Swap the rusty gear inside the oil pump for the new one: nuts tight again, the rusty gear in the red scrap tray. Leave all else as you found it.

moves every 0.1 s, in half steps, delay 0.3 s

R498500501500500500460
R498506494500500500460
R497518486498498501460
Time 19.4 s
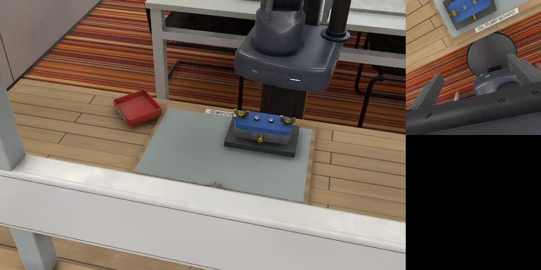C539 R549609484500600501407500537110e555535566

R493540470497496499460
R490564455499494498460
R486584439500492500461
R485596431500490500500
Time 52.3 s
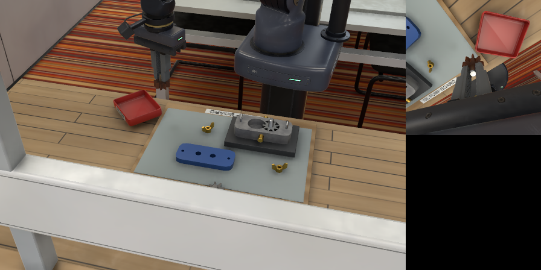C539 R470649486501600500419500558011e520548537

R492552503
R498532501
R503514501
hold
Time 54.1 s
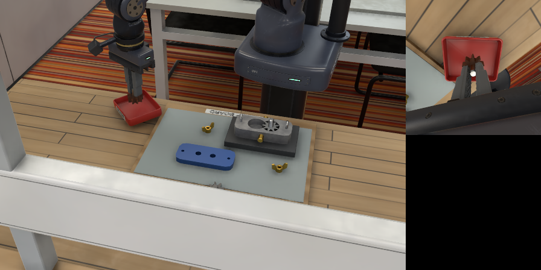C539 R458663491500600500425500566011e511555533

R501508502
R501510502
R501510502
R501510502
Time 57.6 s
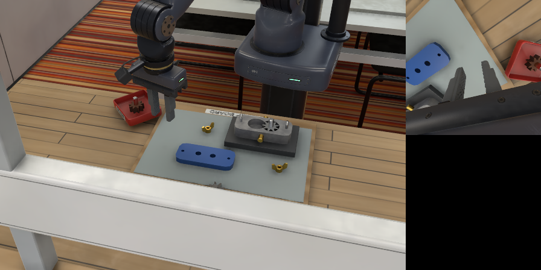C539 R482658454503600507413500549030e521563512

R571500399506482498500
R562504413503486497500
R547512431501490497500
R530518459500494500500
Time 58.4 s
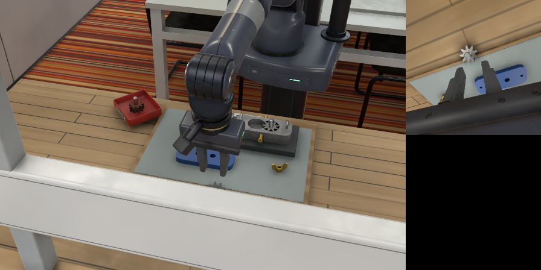C539 R506661417504599514405500530030e529590488

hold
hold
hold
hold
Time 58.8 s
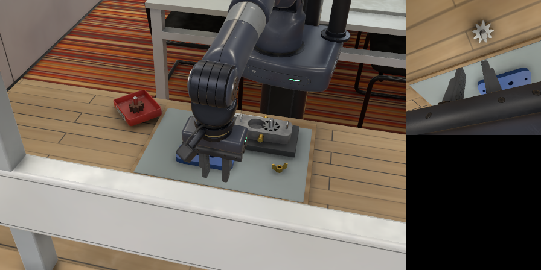C539 R506662416504599513405500530030e529591488

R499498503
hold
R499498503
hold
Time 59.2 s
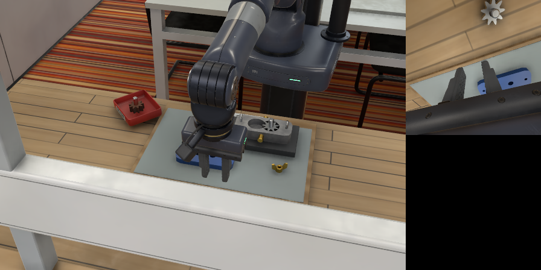C539 R506662416504599513405500530030e529591488

hold
R490498495496500501500
R476498487491502503500
R457498475481506505500
R442498464473508508500
R439500463471508509500
R448502468476508509500
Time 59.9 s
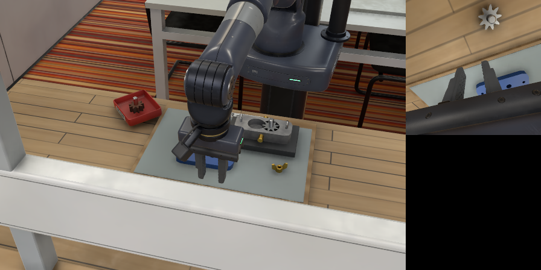C539 R503662414502600508405500531030e527591489

R465502479483506506500
R481504488491502503500
R492502496
R498500501
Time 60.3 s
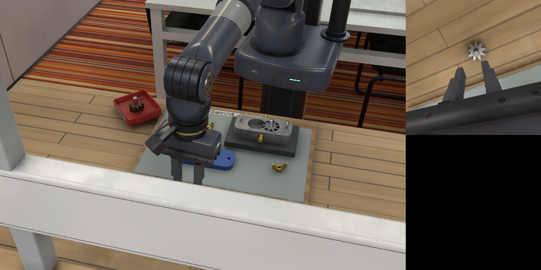C539 R490663407496599490407500537030e523591490

hold
hold
hold
hold
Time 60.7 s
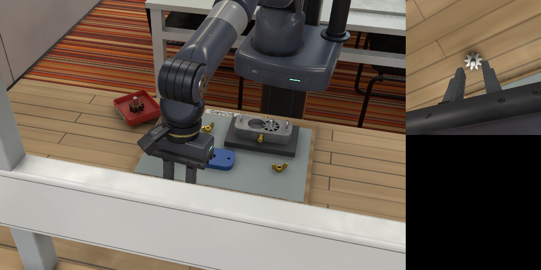C539 R489664406495599487407500537030e523591490

hold
R501498502
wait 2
R501508502
R500518500
R500528500
R499532498
R500528500
R501516502
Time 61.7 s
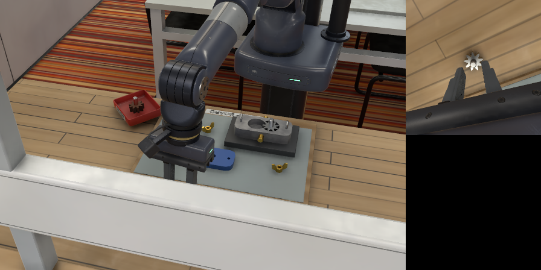C539 R489666405495599488407500537030e523593490

R501506502
hold
hold
R499498503498500501470
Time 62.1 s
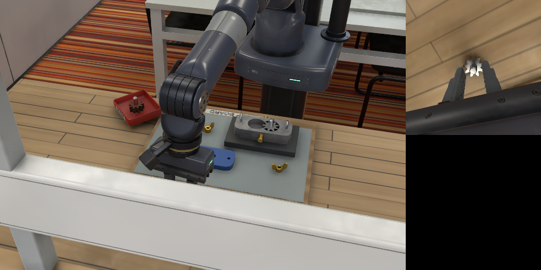C539 R489672405495599488407500537030e523595489

hold
hold
R501498502
hold
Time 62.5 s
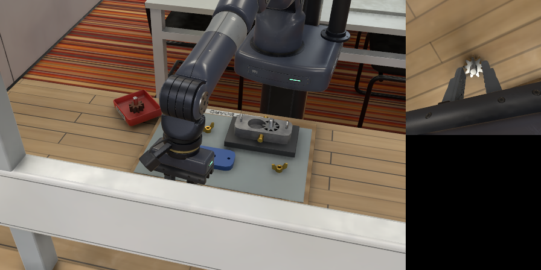C539 R489672405495599487407500537024e523594489

hold
hold
hold
R501490502
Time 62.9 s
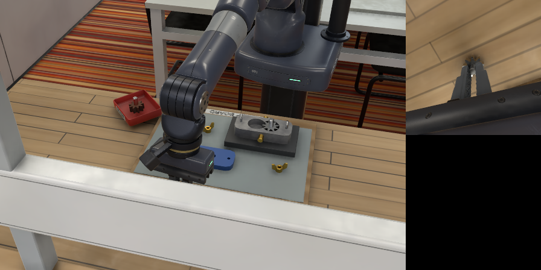C539 R489672405495599487407500537011e523594489

R501480502
R501462502
R499444503
R501418504
R507400512500498500500
R525410538500496500500
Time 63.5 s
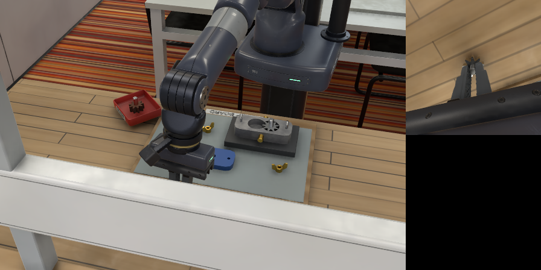C539 R489666405495599487407500537011e523591490

R546436566500496500500
R560464589500494500500
R567488599502494499500
R570498602502494499500
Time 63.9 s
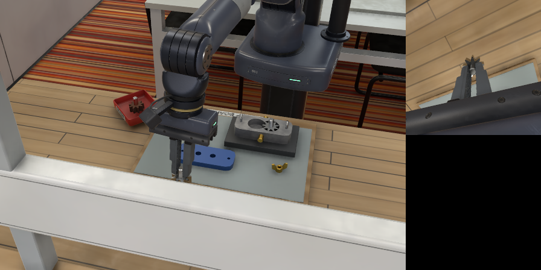C539 R493648410495599486407500536011e528574498

R572498603502492499500
R570498604502492499500
R570500604502494499500
R569500600502494499500
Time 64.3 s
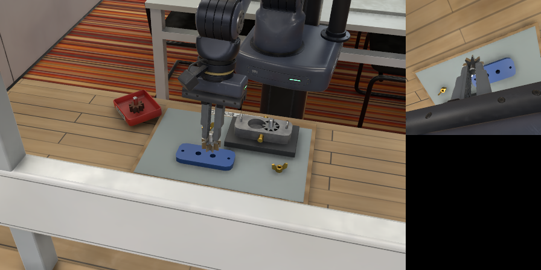C539 R508645431495599486405500531011e537554516

R565504595501494497500
R549520576501494497500
R534536551
R518542525
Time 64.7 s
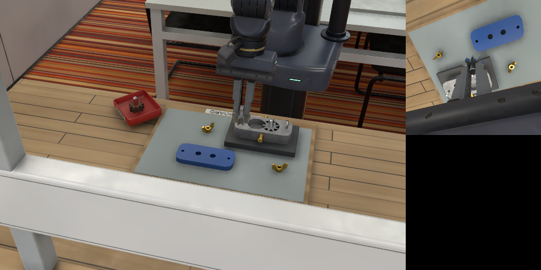C539 R524646453496599486403500526011e546543533

R505536509500500500500
R499528503
R498516501
R500506500
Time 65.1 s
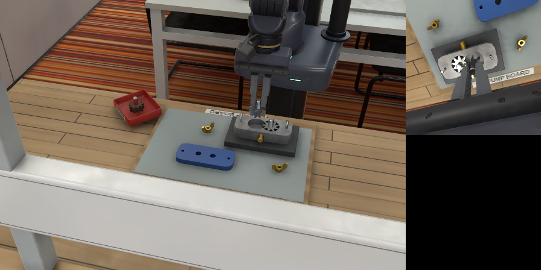C539 R531653462497599487403500524011e547543533

hold
hold
R499498503
R499500503
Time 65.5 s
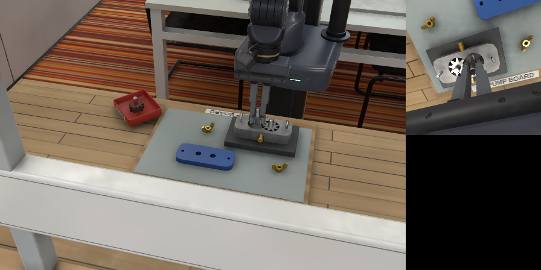C539 R531657462497599487403500524011e546543532

R498502501
R498506501
R498508501
R498508501
R499508503
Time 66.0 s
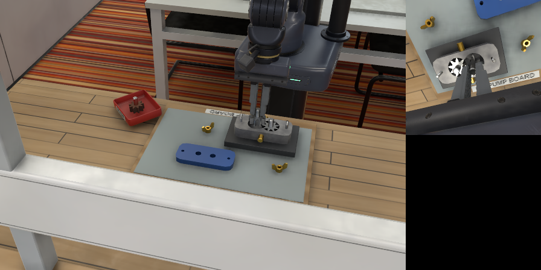C539 R530658462497599487403500524011e546544531

R499510503
R501510502
R501510502
R501510502
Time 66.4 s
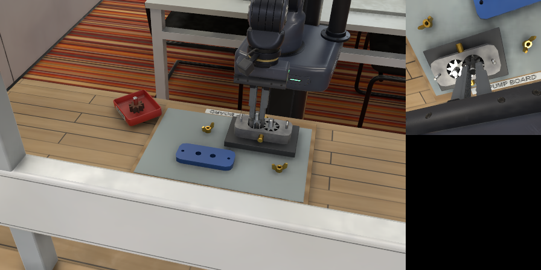C539 R530660462497599487403500524011e546544530

R499508503
R499506503
hold
hold
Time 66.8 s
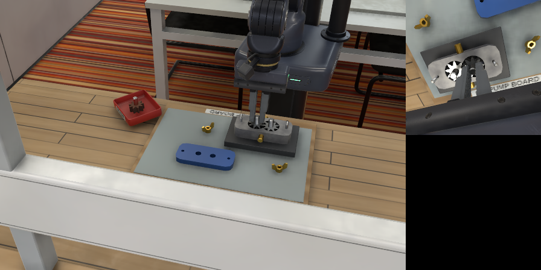C539 R530662462497599486403500524011e546545528

R500502500500500500512
hold
hold
hold
R499496503
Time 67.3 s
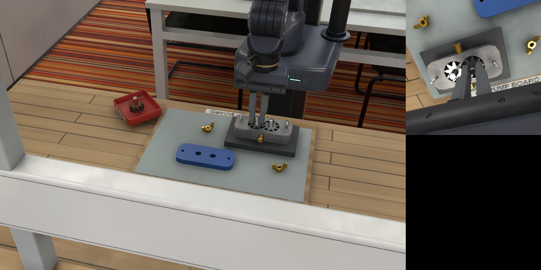C539 R530663462497599486403500524015e546545528

R499490503
R499482503
R500470500
R492460496500490500540
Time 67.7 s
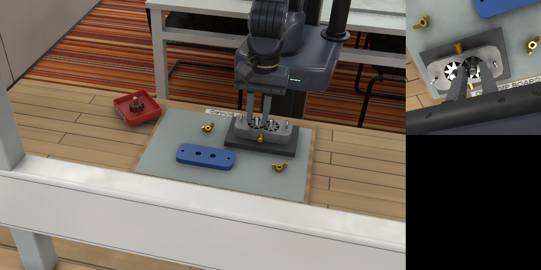C539 R530663462497599486403500524023e546545529

R474460486504464500540
R454464472506438500540
R441480462507418502538
R438494459508408504500
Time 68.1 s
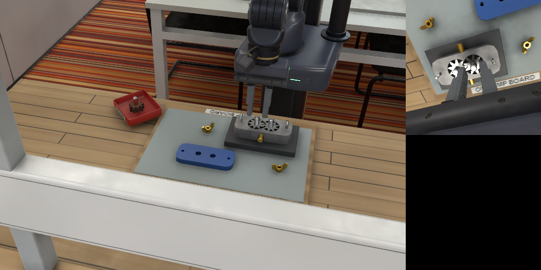C539 R529656461498599486402500518030e545544531

R435500458508402505500
R436504460507400506500
R439514461507400506500
R444528465505408509500
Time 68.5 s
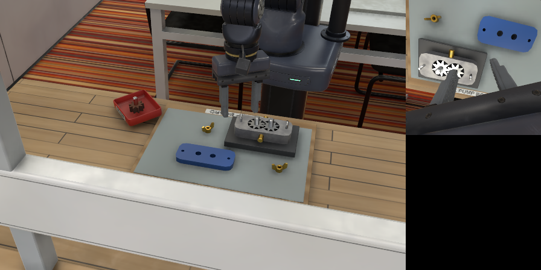C539 R516652453503600493410500456066e538549523

R458550473503428508500
R475560486500454504500
R490550495499476503500
R498528501499492503500
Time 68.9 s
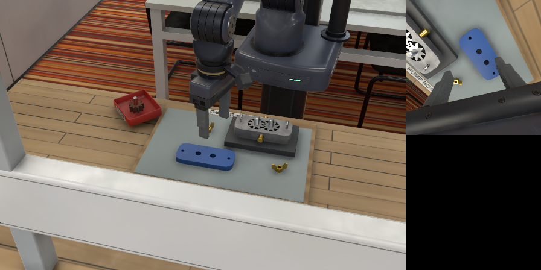C539 R504657445502600500460501408072e531559512

hold
hold
R501498502
hold
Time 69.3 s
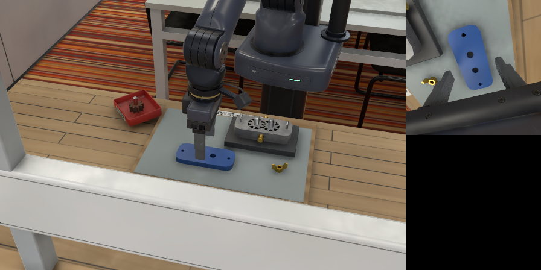C539 R501666443500600500476500403072e529562509

R501502502
R501508502
R501516502
R501526502
R499530503
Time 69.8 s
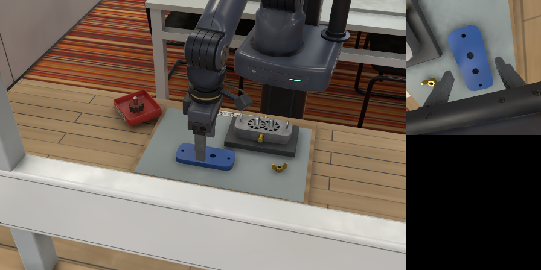C539 R501667443500600500475500403072e529563508

R499522503
R501512502
R501504502
hold
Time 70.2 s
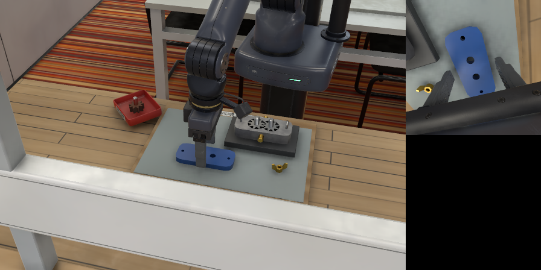C539 R501673443500600500475500403072e528565506

R499498503500500500470
hold
R501498502
hold
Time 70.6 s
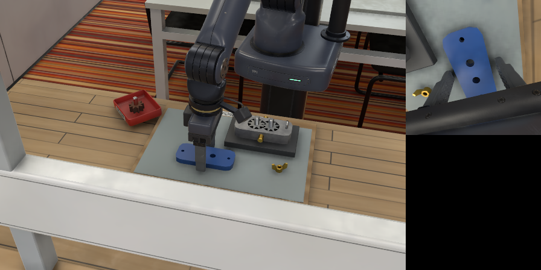C539 R501674443500600500475500403072e528565506

hold
hold
hold
hold
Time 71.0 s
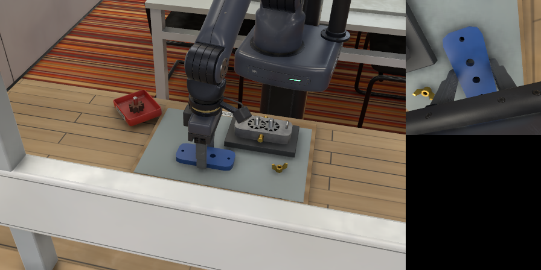C539 R501674443500600500475500403056e528565506

R501490502
R501480502
R501464502
R501446502
R503420503
R512404508
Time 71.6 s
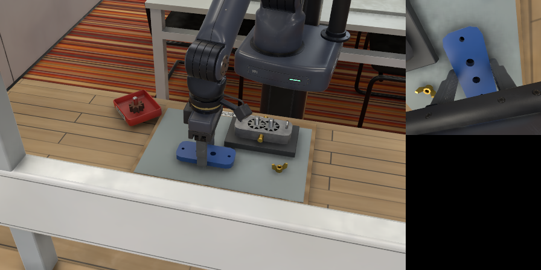C539 R502670443500600500475500403056e529564508

R541418525
R574444543
R594472553
R598490558
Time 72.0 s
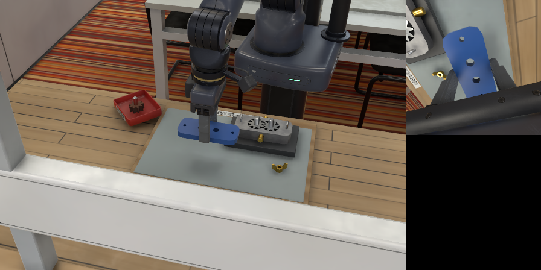C539 R506653446500600500475500403056e534555515

R592504553
R576510544
R552522530
R528528517
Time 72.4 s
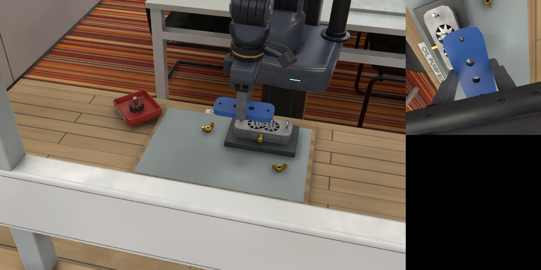C539 R526650457499600500475500403056e544546526

R509524507
R503516503
R501508502
hold
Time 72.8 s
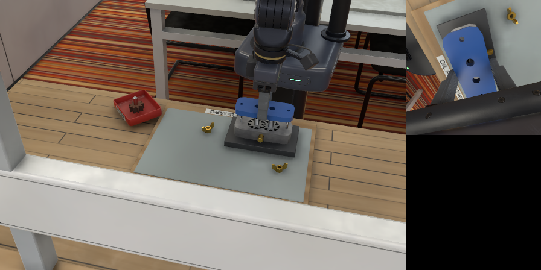C539 R534655461500600500475500403056e547546527

hold
hold
hold
hold
R498498501
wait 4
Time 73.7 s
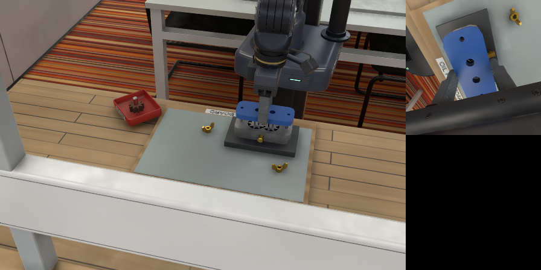C539 R534657461500600500475500403056e547546526

R499502503
R499506503
R498506501
R500506500
R501508502
R499510503
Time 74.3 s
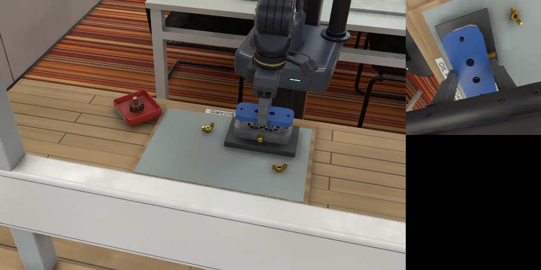C539 R534658461500600500475500403056e546547525

R499510503
R499510503
R501508502
R500508500
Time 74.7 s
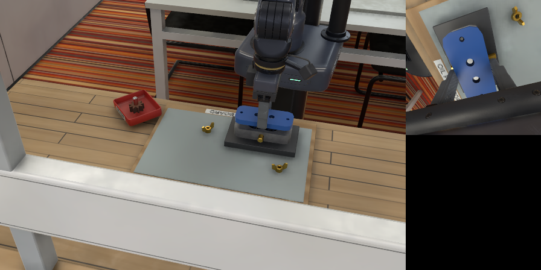C539 R534660461500600500475500403056e546547524

R499510503
R499508503
hold
hold
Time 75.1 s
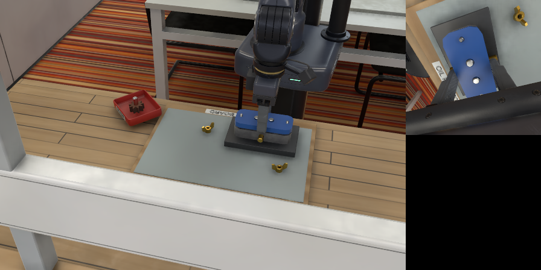C539 R534663461500600500475500403056e546548522

R499498503
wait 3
R500498500500500500516
hold
hold
R499500503
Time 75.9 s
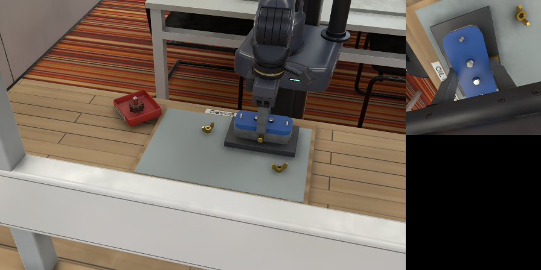C539 R534663461500600500475500403058e546548522

R499494503
R501482502
R494466502499504498472
R479446506499512498500
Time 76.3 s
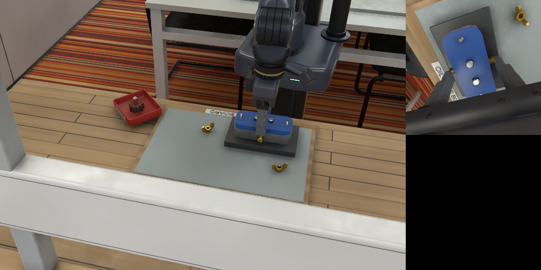C539 R534663461500600500475500403072e546548523

R453440511500526500500
R413458519500548500500
R386486525500564500500
R384514526500568500500
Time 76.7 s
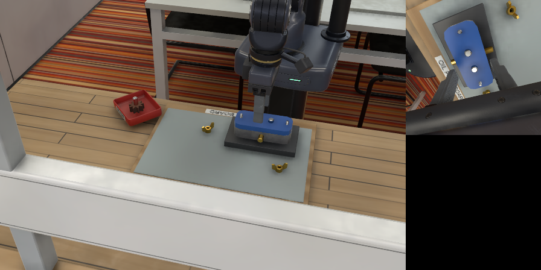C539 R529653462500600500466500406048e545545528

R403538521500560500500
R441560513500540500500
R475566507501520502500
R493550505501508502500
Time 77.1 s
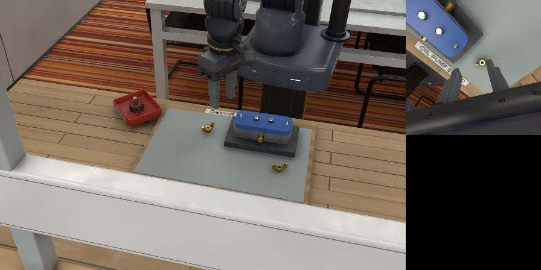C539 R506655467501600499426500432044e535547529

R499528503
R501510502
hold
hold
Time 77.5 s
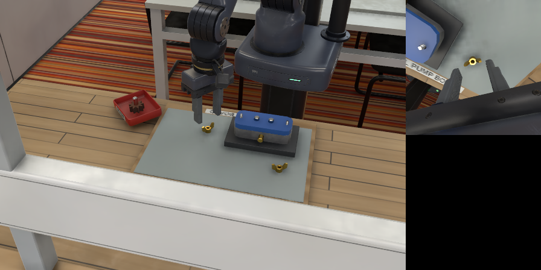C539 R503665468500600500420500440044e531551524

hold
R500506500
R500514500
R501520502500502500500
R501524504
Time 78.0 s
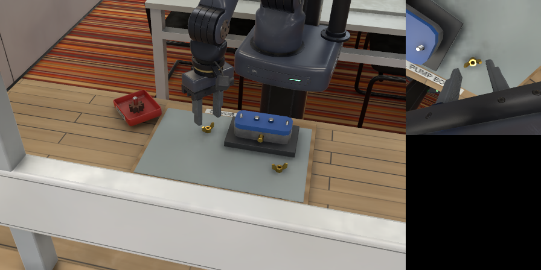C539 R503666468500600500420500440044e531551523

R501520502
R500512500
R501506502
hold
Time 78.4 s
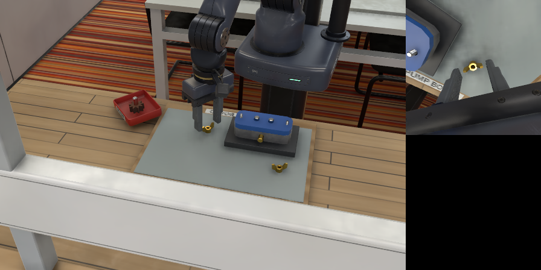C539 R503671468500600500420500440044e530553521

hold
R500498500500500500476
hold
hold
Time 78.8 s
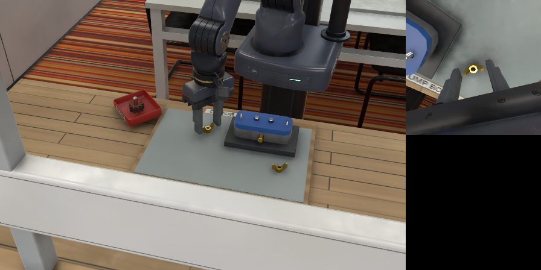C539 R503672468500600500420500440044e530553520

hold
hold
hold
R501500502
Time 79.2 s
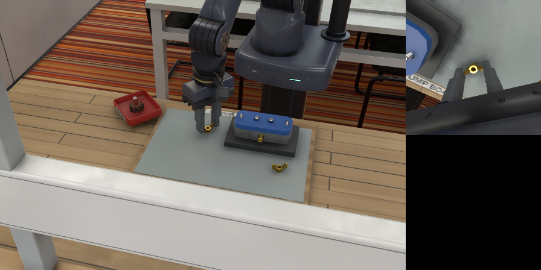C539 R503672468500600500420500440033e530553520

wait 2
R501494502
R501484502
R499468503500502500500
R499452503500506500500
R502426499500512500500
R508408499500518500500
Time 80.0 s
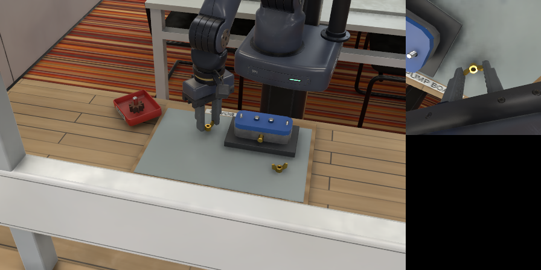C539 R503669468500600500419500441033e531552522

R533414496500532500500
R559440491499544498500
R574474486499546498500
R572504486500542500500
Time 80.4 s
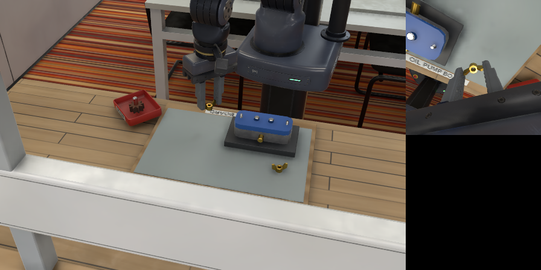C539 R506651467500600500411500454033e537546530

R552522491500530500500
R526530497499516498500
R508526499
R501518502
